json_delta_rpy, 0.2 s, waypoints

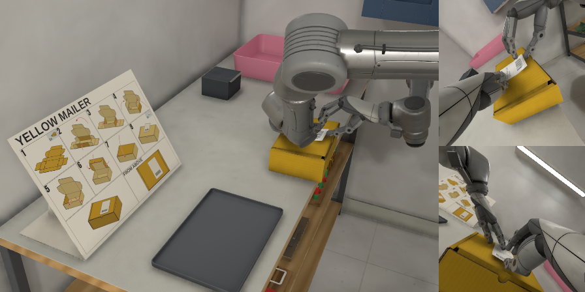R 486 -156 890, 64 2 -77, 77 -6 64, 15, tips 16 34 134, 25 66 136, 6 66 135, -11 66 131. L 569 -50 838, 1 -3 -100, -13 99 -3, 39, tips 31 -105 101, 29 -155 105, 4 -166 110, -19 -157 105. Base. Camera 354 1014 1512, 31 -80 -52, -93 -37 2

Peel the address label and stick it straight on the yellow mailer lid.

{"right": {"position": {"x": 1.6, "y": 0.1, "z": -0.8}, "rotation": {"roll": 0.0, "pitch": 0.1, "yaw": 0.0}, "grip": 0.14, "thumb": {"thumb_x": 0.0, "thumb_y": 1.0, "thumb_z": 1.0}, "index": {"index_x": 0.0, "index_y": -0.2, "index_z": 0.0}, "middle": {"middle_x": 0.0, "middle_y": -0.4, "middle_z": -0.1}, "ring": {"ring_x": 0.0, "ring_y": -0.4, "ring_z": 0.0}}, "left": {"position": {"x": 1.1, "y": 1.9, "z": -5.0}, "rotation": {"roll": 1.8, "pitch": 0.6, "yaw": 0.7}, "grip": 0.23, "thumb": {"thumb_x": 0.0, "thumb_y": 0.0, "thumb_z": 1.0}, "index": {"index_x": -0.1, "index_y": 0.0, "index_z": 0.1}, "middle": {"middle_x": -4.0, "middle_y": 9.6, "middle_z": 9.7}, "ring": {"ring_x": -0.1, "ring_y": 0.1, "ring_z": 0.2}}, "base": {"forward": 0.1, "left": 0.0, "turn_left": 0.0}}
